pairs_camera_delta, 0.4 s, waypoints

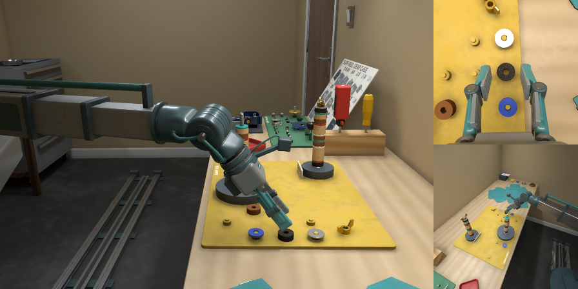R 129 140 754, 62 76 19, -7 30 -95, 42. Base. Camera 424, -3 -95 -30

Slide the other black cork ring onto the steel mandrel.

position x=+11 y=+28 z=+9 rotation rx=-0.1 ry=+0.1 rz=+0.1 | base forward=+0 left=+0 turn_left=+0.0
